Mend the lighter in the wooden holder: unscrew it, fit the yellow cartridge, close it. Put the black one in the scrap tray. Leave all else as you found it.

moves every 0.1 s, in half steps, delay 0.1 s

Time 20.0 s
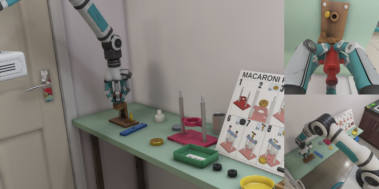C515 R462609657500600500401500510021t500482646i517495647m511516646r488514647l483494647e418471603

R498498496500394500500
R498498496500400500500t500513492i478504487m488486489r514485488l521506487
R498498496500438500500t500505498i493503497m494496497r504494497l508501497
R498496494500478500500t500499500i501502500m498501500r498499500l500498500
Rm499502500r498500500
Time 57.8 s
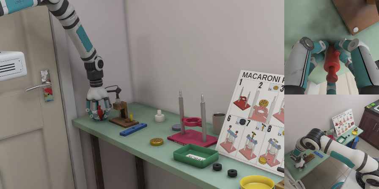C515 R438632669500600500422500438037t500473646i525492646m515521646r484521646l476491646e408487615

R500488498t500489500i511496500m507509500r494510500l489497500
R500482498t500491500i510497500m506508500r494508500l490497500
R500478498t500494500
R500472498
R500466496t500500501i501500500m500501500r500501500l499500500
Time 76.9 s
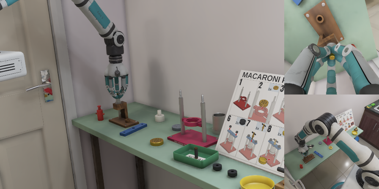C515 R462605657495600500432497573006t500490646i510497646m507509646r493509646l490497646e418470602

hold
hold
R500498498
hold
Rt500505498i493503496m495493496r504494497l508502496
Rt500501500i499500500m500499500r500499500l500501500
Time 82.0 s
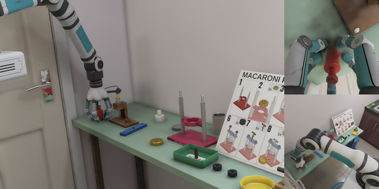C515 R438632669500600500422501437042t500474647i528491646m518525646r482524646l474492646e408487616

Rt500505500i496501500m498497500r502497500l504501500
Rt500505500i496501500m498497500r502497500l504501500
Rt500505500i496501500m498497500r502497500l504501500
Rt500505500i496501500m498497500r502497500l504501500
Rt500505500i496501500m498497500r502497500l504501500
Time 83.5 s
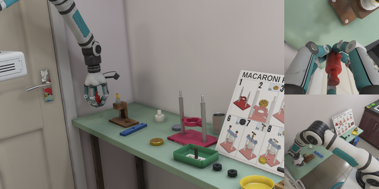C515 R438610669500600501418501443023t500486646i516495646m513519646r487518646l484495646e406470610

R519416489498518500500
R533424481498520500500
R549444472500522500500
R566470463500520500500
R574492459500520500500
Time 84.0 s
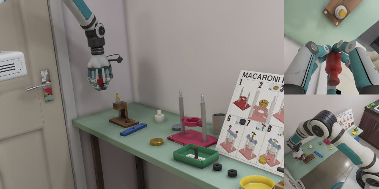C515 R447594664501600500409501458023t500486646i516495646m513519646r487518646l484495646e406460604

R574502461500518500500
R559510469500516500500
R539518480500514500500
R517520487500510500500
R506510494
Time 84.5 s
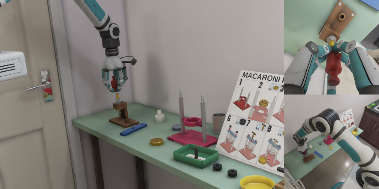C515 R462597657500600500404500472023t500486646i516495646m513519646r487518646l484495646e415463600

Rm487483489r514485489l517506490
hold
hold
R502506500
R506514500i485506491
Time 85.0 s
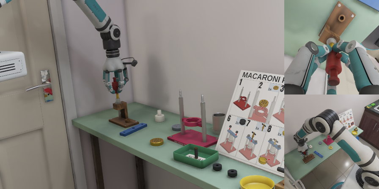C515 R462598657500600500404500473023t500486646i516494646m513519646r487518646l484495646e415464600

R504516500
R502514498
R500514498
R500516498
R500512498500490500500
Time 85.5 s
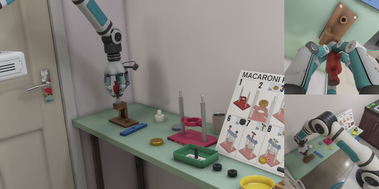C515 R463603657500600500404500473023t500486646i516494646m514519646r487518646l484495646e417468601

R498506496500478500500
R498504496500474500500
R500504498500474500500
R500506498500472500500
R500508498500472500500
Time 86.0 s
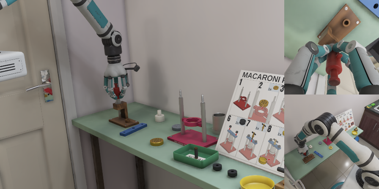C515 R463605657500600500411500454023t500487646i516495646m514519646r487518646l485496646e417469602

R500510496500474500500
R498512496500476500500i486507491r514484488l516505490
R498506496500484500500
hold
hold
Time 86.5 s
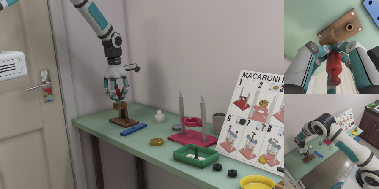C515 R463607657501600500422500438023t500487646i517495646m513519646r487518646l485495646e417470602

Rm487482488
R500498494500504500500
R500500494500528500500t500514492i484507490m486481486r515484487l517506489
R498502494500556500500
R498502494500582500500
R498500494500600502500
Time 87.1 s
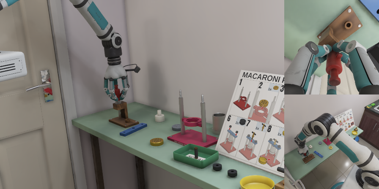C515 R463607657501600500408501461023t500486646i516494646m514518646r488518646l485495646e417470602

R498500492500608502500
R498502492500610500500
R496502492500612500500
R496500494502612500500
R496502494502610500500
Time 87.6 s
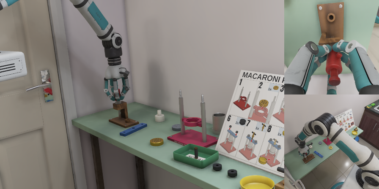C515 R463607656501600500411501547023t500486646i516494646m514518646r488518646l485495646e418470602

R494502494500610500500t501514492i485509491m485482487r514483488l517505490
R494500496500610502500
R494500496500610502500
R494502498500610500500
R494502498500610500500
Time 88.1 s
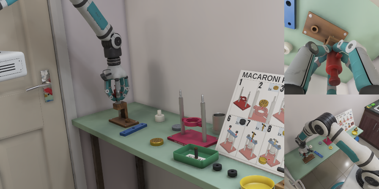C515 R462607655500600500502500600023t500486646i517495646m514518646r488518646l485495646e417469602

R496500500502610500500
R496500500502610500500
R496502500500608500500
R498502502500608500500
R498500502500610500500
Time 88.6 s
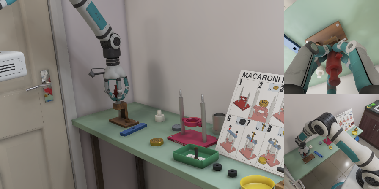C515 R461607656500600500585500553023t500486646i517495646m514518646r487518646l485495646e417469602

R500500502502610500500
R500502500502610500500
R500500500500610500500
R502500500500610500500
R502502500500608500500
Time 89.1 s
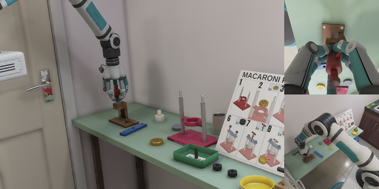C515 R461607657500600500594500466023t500486646i517495646m514518646r487518646l485495646e417470603

R502500498500608500500t501514492i485508491m484482487l516505491
R502500498500608500500t501514492
R504502498500608500500t501514492m484482486r515483487
R504502496500610500500t501514492
R504500496500610500500t501514492
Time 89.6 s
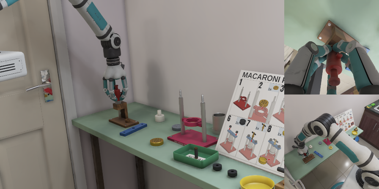C515 R462607658500600500522500402023t500486646i517495646m514518646r487518646l485495646e417470603

R502500496500602500500t501511494i489506493m488486490r512487491l512504493
R500500496500564500500t500504498i496502498m496495497r504495497l504501498
R500498496500524500500t500499500i501500500m500501500r499500500l499500500
hold
R498498494500498500500t500499500m500501500r500501500
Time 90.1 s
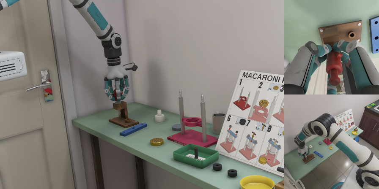C515 R462607658500600500454500411025t500485646i518494646m515519646r487518646l484495646e417470603

R498498492i501500500r500501500l499500500
R496498490500492500500t500498500i503500500m501502500r499503500l497499500
R496500490500456500500t500491500i507499500m504505500r496505500l492498500
R498500492500416500500t500485499i512498500m506508500r494508500l488496500
R500498496500396500500t500485498l491497500
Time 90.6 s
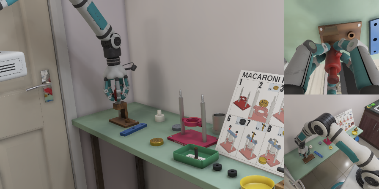C515 R462607657501600500467500406032t500480647i521493646m516521646r485521646l480494646e417470602

R500498498500392500500t500493499i505498500m502504500r497504500
R500498498498392500500t500499500m500501500r499501500
R500498498498392500500t500502501i499500500m499499500r501499500
R500498498500392500500t500502501m499498500r501498500
R500498496500392500500m498497500r502497500
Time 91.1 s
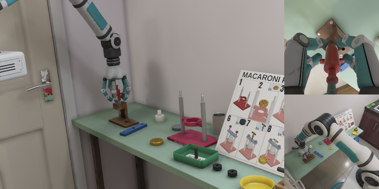C515 R462607657501600499560499420049t500469646i529491646m520527646r481527646l471491646e417470602

R500498496500394500500
R500498498500394502500
R500498498500392502500
R500498498500392500500
R500498498500392500500
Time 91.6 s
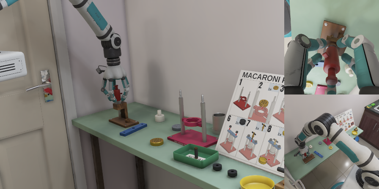C515 R462607657500600500600500507044t500470646i529491646m518524646r483524646l471491646e417470602

R500498498500392500500
R500498496500394500500
R500498496500394500500
R500498498500392500500
R500498498500392500500
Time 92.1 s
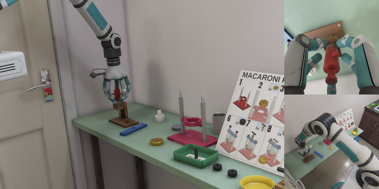C515 R462607657500600500549500587044t500470646i529491646m518524646r483524646l471491646e417470602

R500498498500392500500
R500498498500392500500
R500498498500392500500
R500498496500394500500
R500498496500394500500
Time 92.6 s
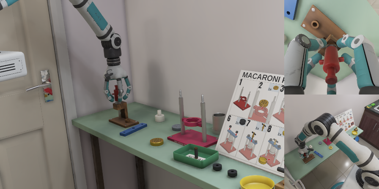C515 R462607657500600500453500588044t500470646i529491646m518524646r483524646l471491646e417470602

R498498498500392500500
R498498498500392500500t500501500
R500498498500392500500t500504500i496501500m498497500r502497500l504501500
R500498496500392500500t500505500m497496500
R500498496500392500500t500505500i496501500r502497500l504501500
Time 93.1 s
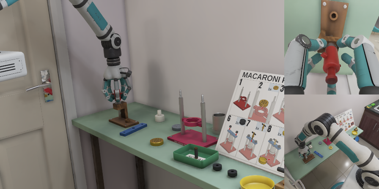C515 R462607657500600500400500509042t500471646i528491646m518524646r483524646l472491646e417470602

R500498498500394500500t500505500i495501500m497496500r503496500l504502500
R500496498500420500500t500505500i496501500m497496500l504502500
R500498498502462500500t500505500i496502500m497496500r503496500l504502500
Rt500505500i495502500m497496500r503496500l505501500
R500498496t500505500m497496500r503496500l505501500
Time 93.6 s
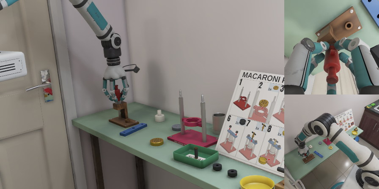C515 R462607657500600500422500438028t500479647i522493647m513518647r487519646l478493647e417470602

Rt500499500i495501500m497496500r503496500l505501500
R498498496500518500500i500500499m500500499r500500499l505502500
R498500496500546500500t500506497i493502497m496494497r504495497l506502497
R500500498500572500500t500513494i486506492m491489492r508489492l513504492
R500498498500594500500t500516492i481507489m488485490r511485490l517506489
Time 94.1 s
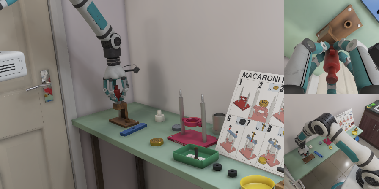C515 R462607657500600500410500457023t500480647i519493647m512516647r489516646l482494647e417470602

R500498496500604500500t500516492i480507488m487484488r511483489l519506488
R498498496500608500500i479507488m487483488r511483489l519506488
R498498496500608500500t500516492i480507488
R498498498500608500500m488483488
R498498498500608500500
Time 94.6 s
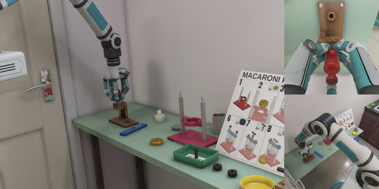C515 R462607657500600500413500549021t500482647i518494646m511515646r489516646l482494646e417470602

R498498498500608500500
R500498498500608500500
R500498498502608500500
R500498498502608500500
R500498498500608500500
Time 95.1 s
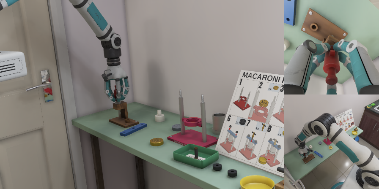C515 R462607657500600500494500600021t500482647i518494646m511515646r489516646l482494646e417470602

R500498498500610500500
R498498498502610500500
R500498498502608500500
R500498498500608500500
R500498498500608500500
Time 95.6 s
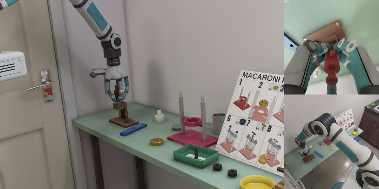C515 R462607657500600500575500566021t500482647i518495646m511515646r489516646l482494646e417470602

R500498498500608500500
R500498498502608500500
R500498498502608500500
R500498496500608500500t500516491i480505488m489482488r510482488l520506487
R500498496500608500500
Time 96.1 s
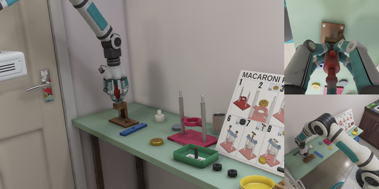C515 R462607657500600500596500473021t500482647i518495646m511515646r489516646l482494646e417470602

R500498496500608500500
R500498496500608500500
R500498498500608500500
R500498498500608498500
R500498496500608498500
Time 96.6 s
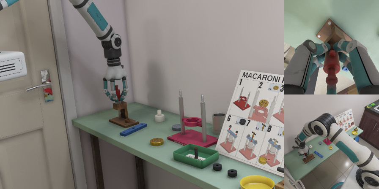C515 R462608657500600500520500402021t500482647i518494646m511515646r489515646l483494646e417470602

R498498496500608500500t500515492i481506489m489483489r510483490l519506489
R500498496500582500500t500507496i491503495m495492495r505492495l509503495
R500498496500540500500t500500499i499500500m499500500r500500501l500500501
Rt500499500i501500500m500501500r500501500l499500500
R500498498500498500500m500501500r499501500
